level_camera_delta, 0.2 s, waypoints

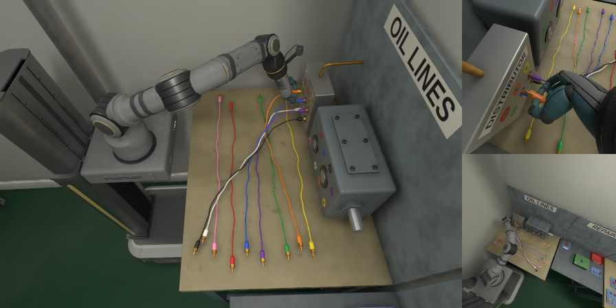R 179 675 674, 53 70 47, -3 57 -82, 2, tips 16 29 90, 15 49 91, 6 38 53. Base. Camera 810, -6 84 54, 100 7 0

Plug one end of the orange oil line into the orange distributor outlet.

R506502501500489504498t501504498i501496498m500500500
